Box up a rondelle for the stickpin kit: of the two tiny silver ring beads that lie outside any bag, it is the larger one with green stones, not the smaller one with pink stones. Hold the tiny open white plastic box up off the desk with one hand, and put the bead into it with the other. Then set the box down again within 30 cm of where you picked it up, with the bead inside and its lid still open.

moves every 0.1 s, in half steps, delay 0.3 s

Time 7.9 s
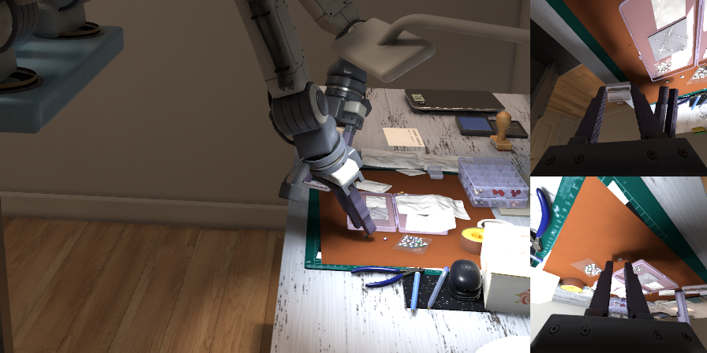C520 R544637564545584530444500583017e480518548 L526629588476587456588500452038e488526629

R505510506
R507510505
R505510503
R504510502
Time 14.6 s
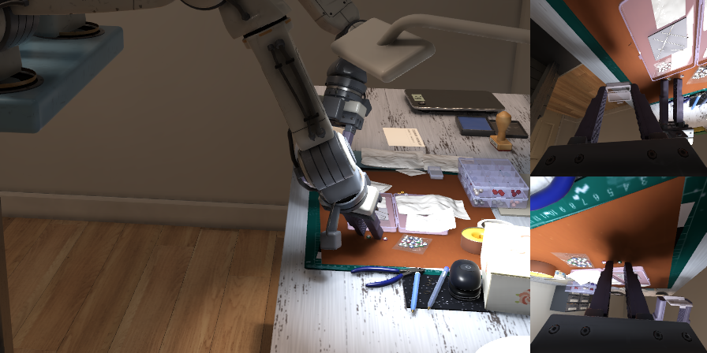C520 R546640566535570563412500548017e484535536 L526629588476587456588500452038e488526629

hold
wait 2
R500500500500500500497
R500500500500500500508
R500500500500500500497
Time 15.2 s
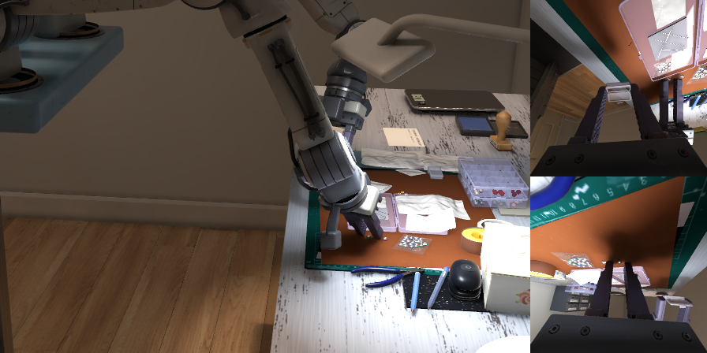C520 R546640566535570563412500548017e484535536 L526629588476587456588500452038e488526629

hold
hold
R500500500500500500497
hold
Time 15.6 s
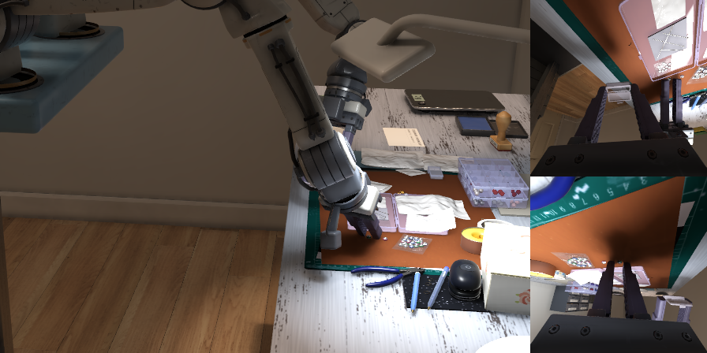C520 R546640566535570563412500548011e484535536 L526629588476587456588500452038e488526629

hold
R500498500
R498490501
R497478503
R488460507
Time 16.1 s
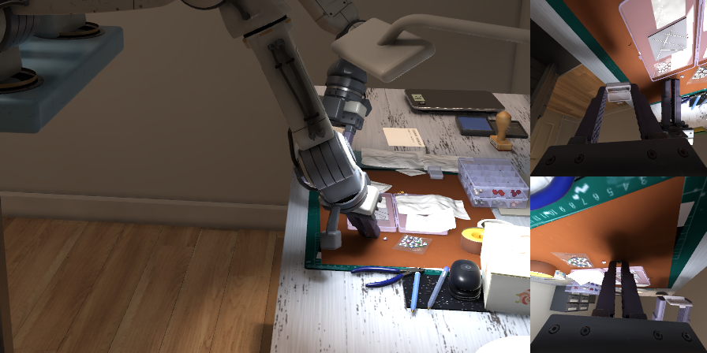C520 R546640566535570563412500548007e484535536 L526629588476587456588500452038e488526629

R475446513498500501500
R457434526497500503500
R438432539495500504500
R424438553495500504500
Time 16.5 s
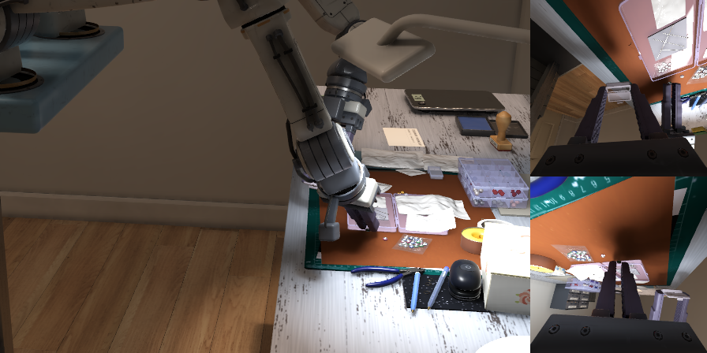C520 R545636567535570563412500548008e483532536 L526629588476587456588500452038e488526629

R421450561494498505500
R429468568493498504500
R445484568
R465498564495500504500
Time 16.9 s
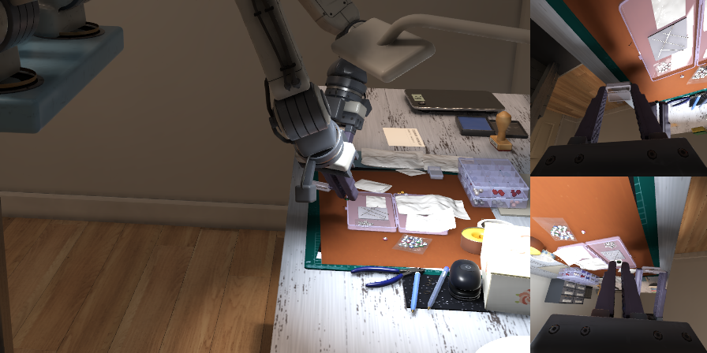C520 R535625573534572561413500549008e479517541 L526629588476587456588500452038e488526629

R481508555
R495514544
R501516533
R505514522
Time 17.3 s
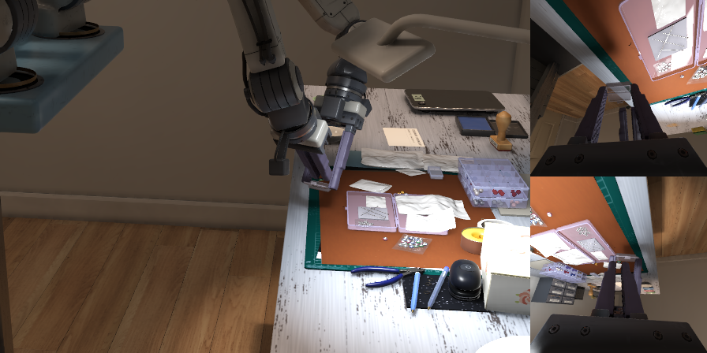C520 R527622584532574559412500548008e475509549 L526629588476587456588500452038e488526629

R504512515
hold
hold
hold
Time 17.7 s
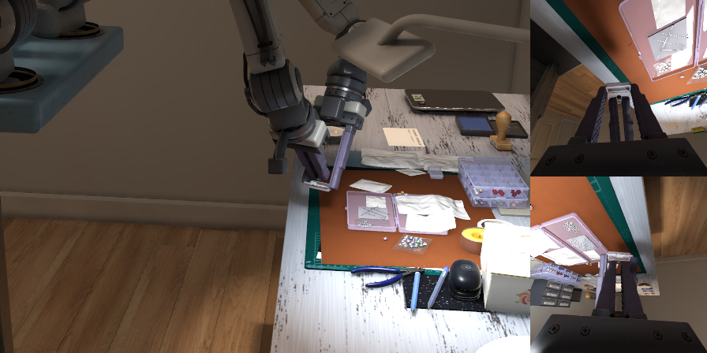C520 R527625590532575558412499548007e476510553 L526629588476587456588500452038e488526629

hold
R501504502
R504508505
R504510505
R503510503
hold
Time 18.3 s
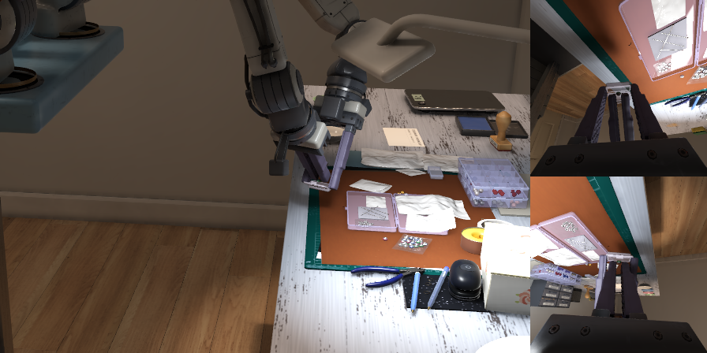C520 R527626590532575558412500548007e477511554 L526629588476587456588500452038e488526629

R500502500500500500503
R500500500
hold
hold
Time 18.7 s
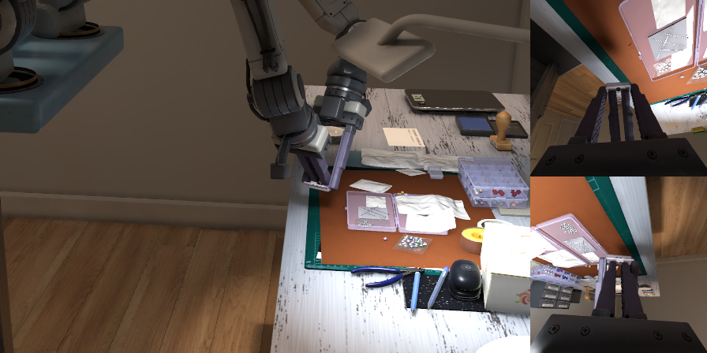C520 R528627591532575558412499548007e478512554 L526629588476587456588500452038e488526629

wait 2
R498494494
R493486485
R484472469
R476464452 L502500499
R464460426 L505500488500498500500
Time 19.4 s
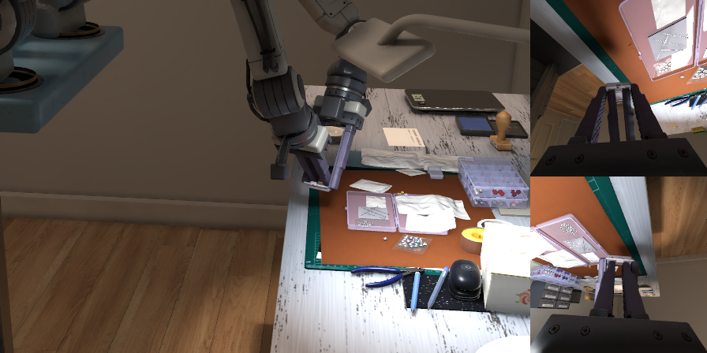C520 R528627591532575558412499548010e478512554 L526629588476587456588500452038e488526629

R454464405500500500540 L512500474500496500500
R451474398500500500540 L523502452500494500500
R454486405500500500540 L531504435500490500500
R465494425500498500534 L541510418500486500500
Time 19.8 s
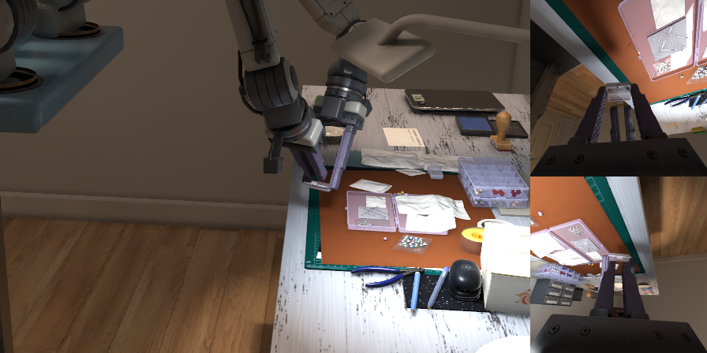C520 R524622584532575558412500548010e474507549 L527629588476587456588500452038e488526629

R474500444 L545518410500480500500
R484500466 L541526418500476500500
L534532435499476498500
L524536457
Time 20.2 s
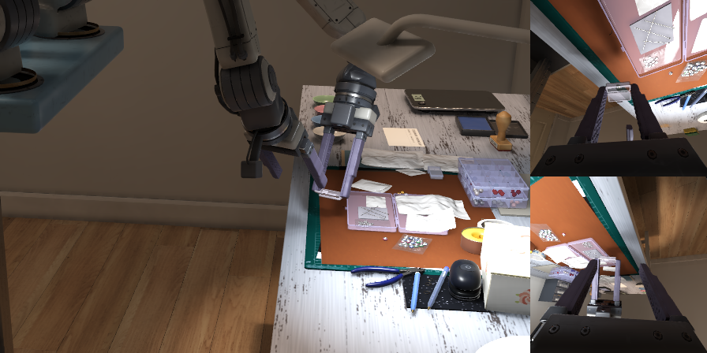C520 R517619568532575558412500548080e469503538 L531630579478587455590500457038e488532624

R500500500 L514536473499490498500
L507532486
L503524495
L502518499
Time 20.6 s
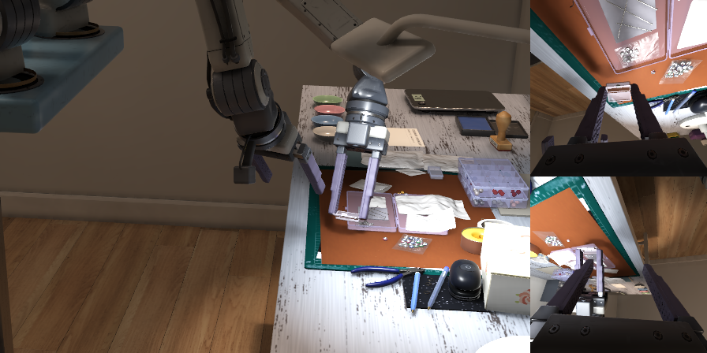C520 R515619564532575559412500548080e468503535 L537635567484587453595500468038e489541619

L500510500
R500500500 L500506500
hold
hold
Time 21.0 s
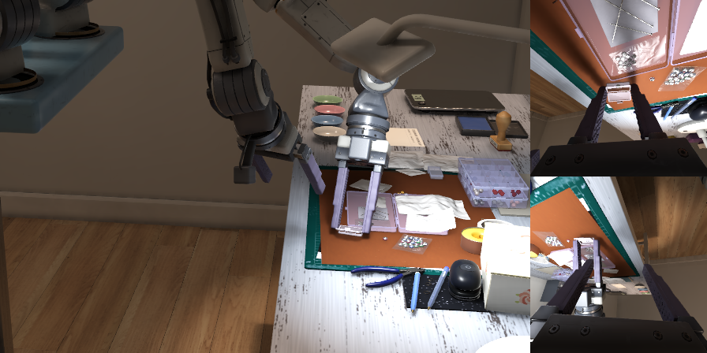C520 R515619564532575558412500548080e468503535 L538639565485587452595500470038e489546618

hold
L498500501500500500508
hold
hold
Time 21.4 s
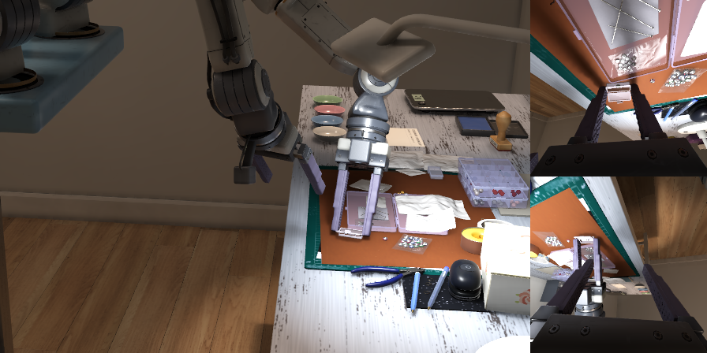C520 R515619564532575558412500548080e468503535 L538640565485587452595500470038e489547618

hold
L501496502
L501490504
L505480512
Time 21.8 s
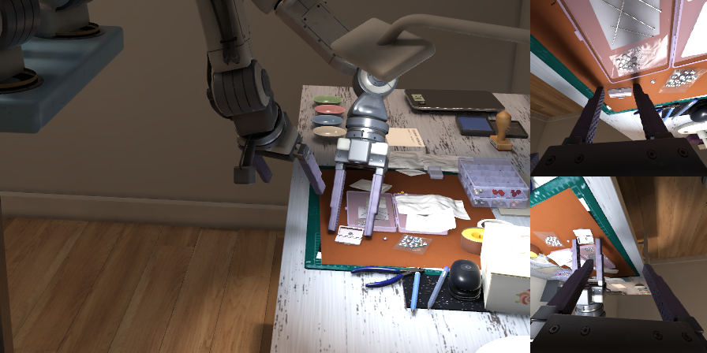C520 R515619564532575558412500548080e468503535 L538640565485587452595500470046e489546618

L507468520
L512454537500500500534
L517442551
L520442561
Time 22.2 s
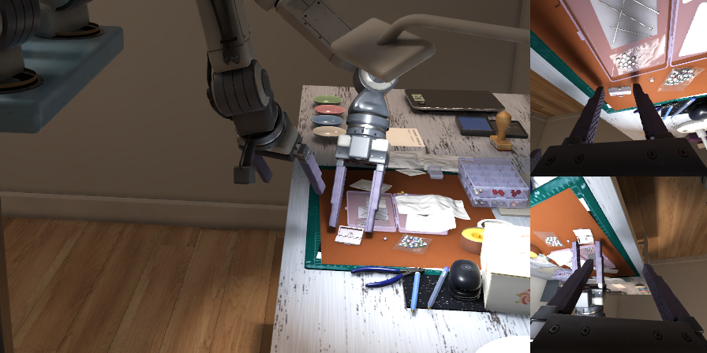C520 R515619564532575559412500548080e468503535 L538638566485587452595500470046e489545618

L520450564
L518462558
L514476548
L509486532
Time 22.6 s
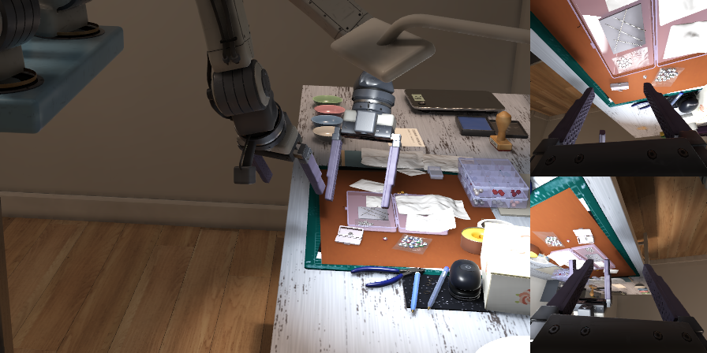C520 R515619564532575559412500548080e468503535 L541629575485587452595500470080e489539623

hold
hold
hold
L501500502
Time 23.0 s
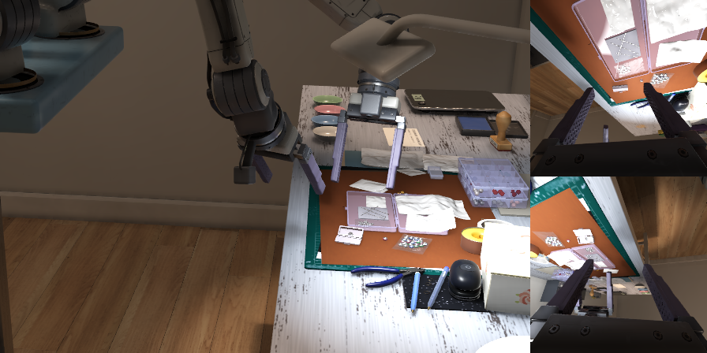C520 R515619564532575558412500548080e468503535 L543625582485587452595500470080e490535628

hold
L499500498502500499460
L496502485506500498460
L491504471510500497460
L485512448522500495470
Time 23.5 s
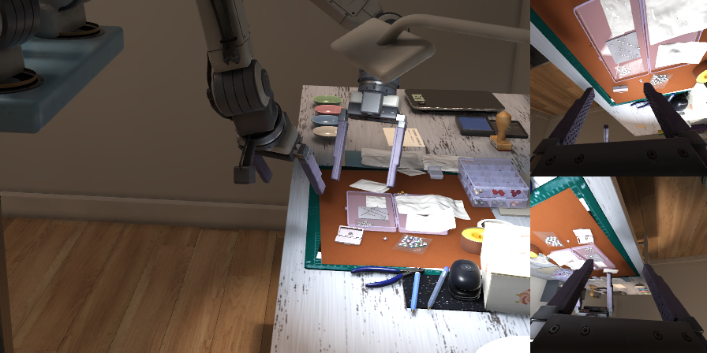C520 R515619564532575558412500548080e468503535 L544625583485587452595500470079e490535628

L479518431531500490500
L479524426537500488500
L480528433539500488500
L487528451537498488500
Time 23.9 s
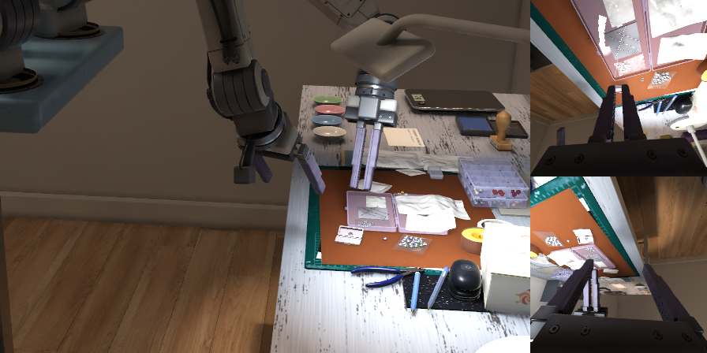C520 R515619564532575558412500548080e468503535 L542626577487590459595500470009e489534624

L490526467531498490500
L495526481522500492500
L497526487
L496522493
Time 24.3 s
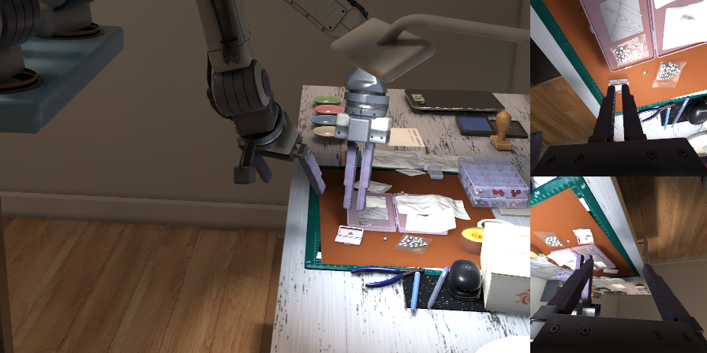C520 R515619564532575558412500548080e468503535 L539631567493598479595500470009e484537611

L500516497
hold
hold
hold
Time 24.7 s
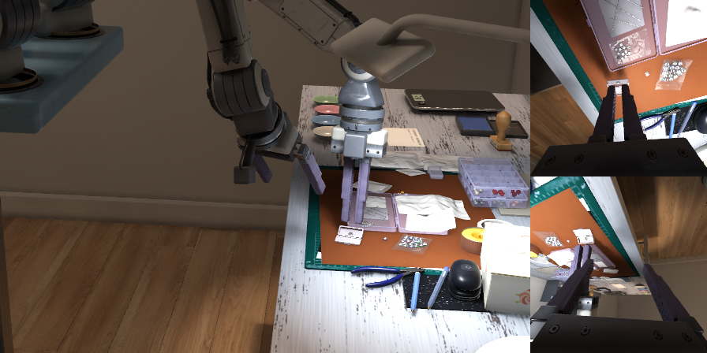C520 R515619564532575558412500548080e468503535 L538635565496599487595500470009e483541607

L500500500
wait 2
L498504501
L498508501
L500508503
L501508504
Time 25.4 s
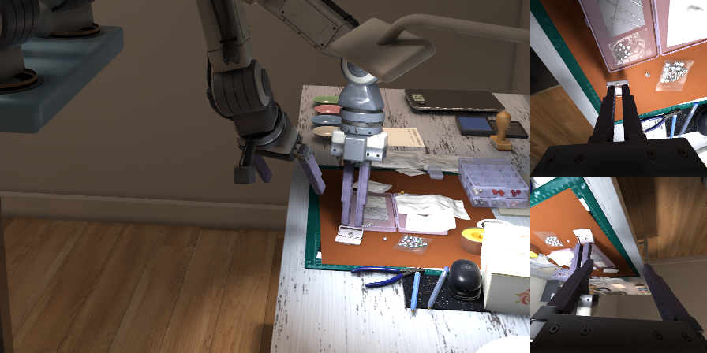C520 R515619564532575558412500548080e468503535 L538636565496599487595500470009e483543607

L502506506
L502506509
L502506509
L502506509
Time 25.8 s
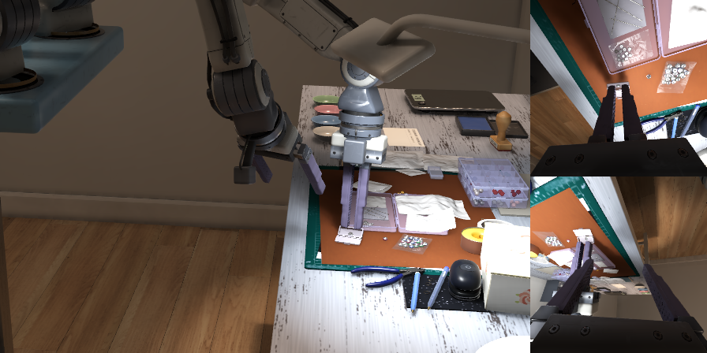C520 R515619564532575558412500548080e468503535 L538637565496599487595500470009e483543607

L504506507
L504506507
L502506506
L501504504
